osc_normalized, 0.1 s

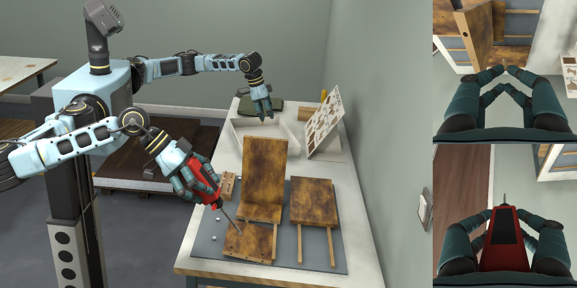R 461 -440 510, 74 -6 -67, 9 100 0, 35, tips 18 -26 129, 19 25 130, -19 25 130, -19 -25 130. L 576 313 387, 34 -1 -94, 2 100 0, 3, tips 18 11 130, 19 -8 130, -19 -7 130, -19 5 131. Base. Camera 596 -1281 1044, -12 89 -44, 99 14 1

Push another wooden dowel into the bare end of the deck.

[0.000, 0.000, 0.000, 0.000, 0.000, 0.000, 0.65, 0.000, 0.000, 0.000, 0.000, 0.000, 0.000, 0.000, 0.000, 0.000, 0.000, 0.000, 0.000, 0.100, -0.095, -0.002, 0.000, 0.000, 0.000, 1.00, 0.000, 0.000, 0.000, 0.000, 0.000, 0.000, 0.000, 0.000, 0.000, 0.000, 0.000, 0.000, 0.000, 0.000, 0.000]
